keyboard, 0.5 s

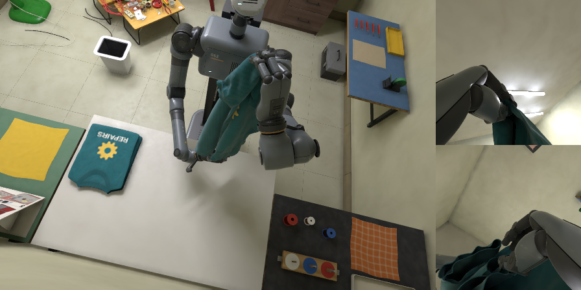R 148 1017 382, 22 -97 -3, 96 23 -15, 19, tips 17 29 124, 25 64 125, 6 65 125, -14 65 121. L 162 419 391, -30 3 95, 0 100 -4, 0, tips 10 -42 123, 23 -47 124, 6 -55 127, -13 -47 121. Base. Camera 1324, 12 92 38, 99 -13 0

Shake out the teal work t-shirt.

R> d1 r6 w2 e11 l2 thumb -1 -6 2 index 0 3 1
